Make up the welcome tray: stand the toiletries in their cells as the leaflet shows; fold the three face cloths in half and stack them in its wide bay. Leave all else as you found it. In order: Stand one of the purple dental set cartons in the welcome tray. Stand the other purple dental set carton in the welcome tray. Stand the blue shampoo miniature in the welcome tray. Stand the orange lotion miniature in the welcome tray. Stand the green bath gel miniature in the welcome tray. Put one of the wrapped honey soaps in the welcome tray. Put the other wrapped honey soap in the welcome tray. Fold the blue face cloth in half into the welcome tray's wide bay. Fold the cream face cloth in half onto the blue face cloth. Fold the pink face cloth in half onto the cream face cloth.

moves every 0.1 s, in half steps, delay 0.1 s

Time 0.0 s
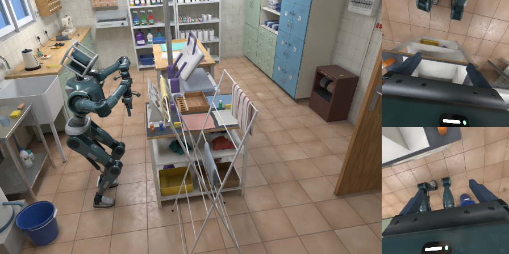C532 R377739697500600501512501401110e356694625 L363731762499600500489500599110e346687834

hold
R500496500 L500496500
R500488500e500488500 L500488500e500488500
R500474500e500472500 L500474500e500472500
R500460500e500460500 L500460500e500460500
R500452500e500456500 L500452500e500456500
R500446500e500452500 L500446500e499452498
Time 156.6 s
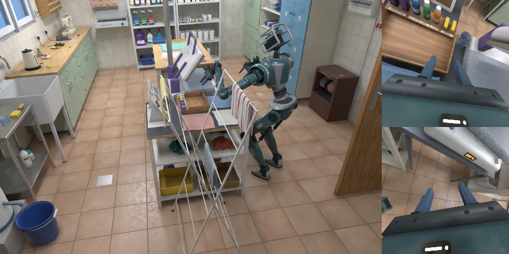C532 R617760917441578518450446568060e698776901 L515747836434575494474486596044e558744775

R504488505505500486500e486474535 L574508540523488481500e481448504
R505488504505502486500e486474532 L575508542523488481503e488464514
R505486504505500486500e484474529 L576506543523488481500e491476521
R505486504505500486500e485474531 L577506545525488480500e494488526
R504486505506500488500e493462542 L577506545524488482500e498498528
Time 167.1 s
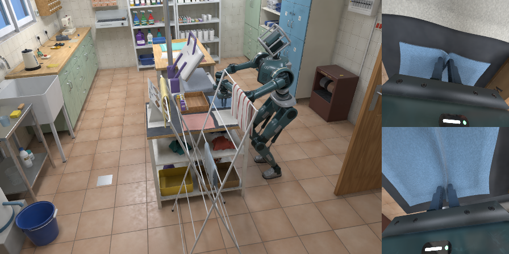C532 R554781839499600500401499487011e591738903 L561784792499600501401500487012e602733728

hold
hold
R504508502
L500506497
hold
hold
hold
hold
L500508497
hold
hold
hold
hold
L500506497
hold
hold
L500508497
hold
hold
hold
hold
L500506497
hold
R504510502
L500508497
R504508502
hold
hold
hold
L500506497
hold
hold
L500508497
hold
hold
hold
hold
hold
hold
L500506497
hold
hold
L500508497
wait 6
L500506497
hold
L500508497
hold
hold
hold
L500506497
hold
hold
R504500502 L500498497
R504490502500500500500 L500490497498500501500
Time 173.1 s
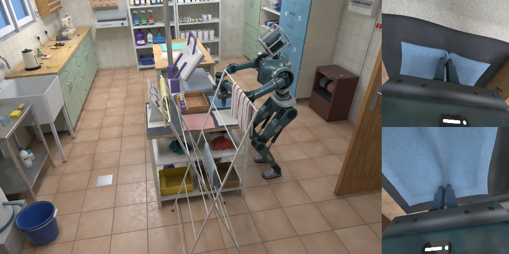C532 R554781839499600500401499487008e591738903 L561783792500600500401500487006e602733728

R501478502 L499476498498500504500
R500464500500500503500 L499464498499500506490
R498452501499500506500 L499452498499500506500
R497446500500500507500 L500446500499500506500
R494444499500500507500 L497442500498500507500
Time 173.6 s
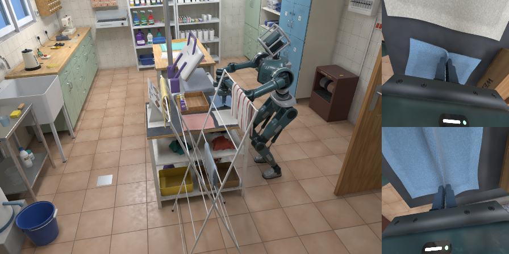C532 R554773839496600499401496487006e590735904 L561775791496600500401496487005e601730727

R493444498499500506500e488466501 L493444498498500507500
R486444498499500508500e488458504 L490446497497500510500
R483446497498500511500e490460503 L486446498499498513500
R479448495498498514500 L480446497499498516500
R476448495497498517500 L478448494497500517500
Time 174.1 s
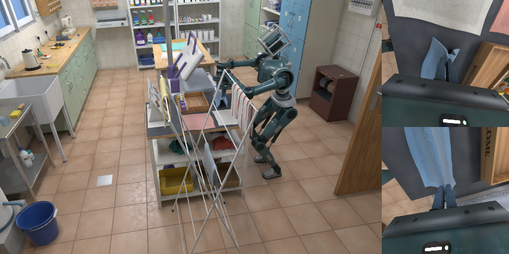C532 R551758838488599498402488487006e587727904 L559760791487599498402487486004e600723727

R472448496499498518500 L475448493496500518500
R471448494499500518500 L472446493496498518500
R470448492497500517500 L472448496497498517500
R471448494497500517500 L472448496497500517500
R472454496498498514500 L475454493497500517500
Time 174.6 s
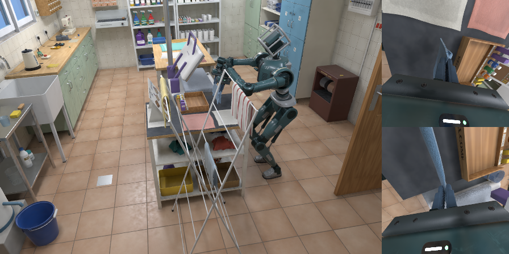C532 R544745836473596496405473486006e585721903 L552747789473596495405472486004e599715727

R478462496499498513500 L479462495498498514500
R483470497498500511500 L483470497498498511500
R489480498499500508500 L489478498500500507500
R494490499 L494488499501500504500
R497496500
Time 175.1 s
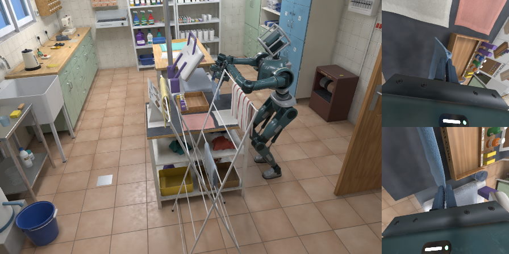C532 R540737836464593495408464486006e584717902 L547738789464593494408463486004e598710727

hold
R500500500
hold
hold
hold
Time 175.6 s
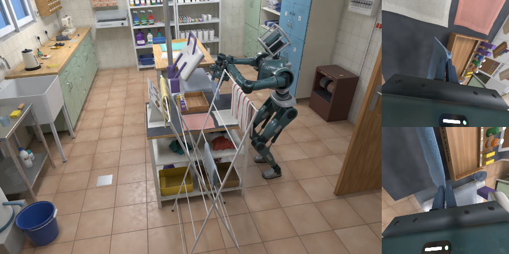C532 R539736836464593495408463486006e584717902 L547738788463593494408463486004e598710727

hold
hold
hold
hold
hold
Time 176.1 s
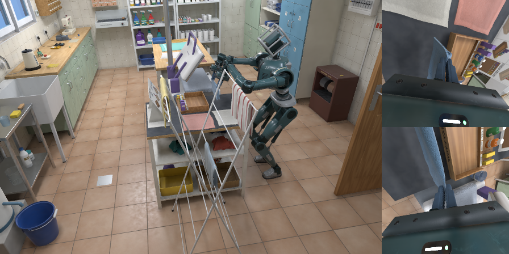C532 R539736836464593495408463486006e584717902 L547738789464593494408463486004e598710727

hold
hold
hold
hold
hold
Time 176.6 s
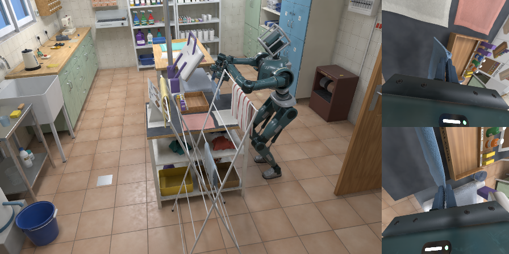C532 R539736836464593495408463486006e584717902 L547738789464593494408463486004e598710727

hold
hold
hold
R492500499 L493500498500500503500
R483500497500500503500 L482500496499500506500
